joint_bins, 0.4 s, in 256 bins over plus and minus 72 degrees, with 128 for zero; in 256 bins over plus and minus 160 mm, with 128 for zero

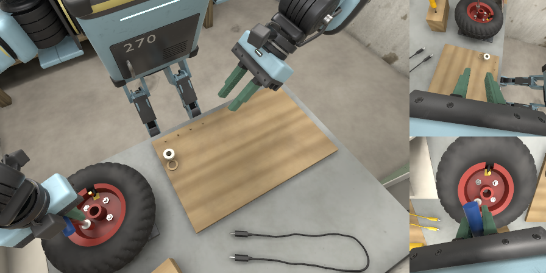R joints 117 64 -83 108 94 -98 -150, 472 -346 151, 0 1 -100, -24 97 1, 17. L joints 114 43 -73 118 108 -63 -16, 426 38 234, 0 -67 -74, -100 0 0, 30. Torso joints 421. Base. Camera 675 -144 620, -44 21 -87, 48 87 -3

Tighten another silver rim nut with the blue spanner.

127 128 128 129 127 129 128 0 128 128 128 128 128 128 128 69 128 128 128 128
